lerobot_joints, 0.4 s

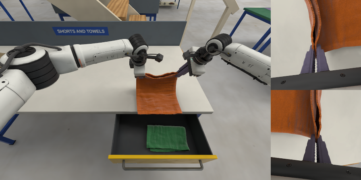R joints 72 46 -71 83 -108 68 -57, 632 -248 930, 40 19 -90, 91 0 41, 5. L joints 85 4 -93 66 -112 69 -26, 625 -34 926, 41 -10 -91, -91 0 -41, 6. Torso joints 388. Base. Head 0 49. Camera 148 0 1353, 65 0 -76, 0 -100 0
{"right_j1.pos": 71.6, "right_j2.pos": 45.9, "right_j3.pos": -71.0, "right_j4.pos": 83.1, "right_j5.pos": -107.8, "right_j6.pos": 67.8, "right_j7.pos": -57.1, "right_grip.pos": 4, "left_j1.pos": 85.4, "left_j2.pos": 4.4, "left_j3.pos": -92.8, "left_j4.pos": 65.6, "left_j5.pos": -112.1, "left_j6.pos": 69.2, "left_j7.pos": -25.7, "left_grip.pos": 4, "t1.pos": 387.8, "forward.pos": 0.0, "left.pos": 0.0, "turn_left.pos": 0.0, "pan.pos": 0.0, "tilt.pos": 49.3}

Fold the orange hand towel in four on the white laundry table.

{"right_j1.pos": 71.0, "right_j2.pos": 46.6, "right_j3.pos": -71.1, "right_j4.pos": 84.3, "right_j5.pos": -108.6, "right_j6.pos": 66.8, "right_j7.pos": -56.4, "right_grip.pos": 3, "left_j1.pos": 85.2, "left_j2.pos": 4.8, "left_j3.pos": -93.2, "left_j4.pos": 66.9, "left_j5.pos": -113.1, "left_j6.pos": 68.8, "left_j7.pos": -24.4, "left_grip.pos": 0, "t1.pos": 387.8, "forward.pos": 0.1, "left.pos": 0.0, "turn_left.pos": 0.0, "pan.pos": 0.0, "tilt.pos": 49.3}
